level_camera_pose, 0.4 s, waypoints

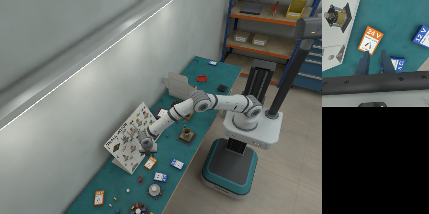R -195 1152 616, 1 100 1, 100 -1 -7, 24. Base. Camera 1273, -8 74 67, 99 11 0
R451788404501600501600499493024 B500500500

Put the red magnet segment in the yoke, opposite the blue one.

R451788404501600501600500493024 B573500499
